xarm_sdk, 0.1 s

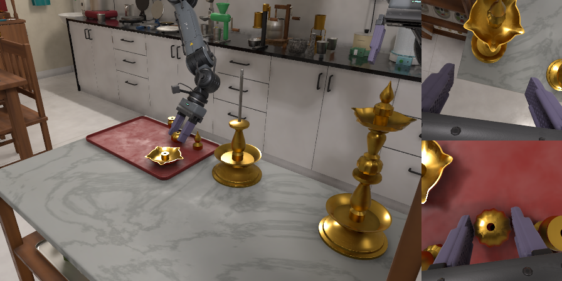R 461 -232 28, 57 -14 -81, -24 -97 0, 51. L 415 370 368, 41 4 -91, 8 -100 -1, 94. Base. Camera 1177 525 524, -68 -58 -44, -65 76 1
right.set_servo_cartesian([461.0, -231.5, 28.1, 179.9, -35.8, -14.1])
right.set_gripper_position(459)
left.set_servo_cartesian([414.5, 369.8, 367.8, -179.6, -24.5, 4.6])
left.set_gripper_position(850)
base.move(0.0, 0.0, 0.0)

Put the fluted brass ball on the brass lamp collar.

right.set_servo_cartesian([461.1, -231.6, 28.1, 179.9, -35.8, -14.1])
right.set_gripper_position(97)
left.set_servo_cartesian([414.6, 370.0, 368.0, -179.7, -24.5, 4.6])
base.move(-0.1, 0.2, 0.0)
